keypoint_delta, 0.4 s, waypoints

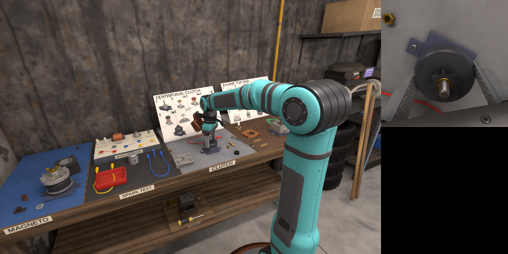R 76 529 937, 0 100 0, -47 0 -88, 74. Base. Camera 583, -3 42 91, 100 6 0

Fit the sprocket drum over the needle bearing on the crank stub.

R500501500505501511493501490 B500500500
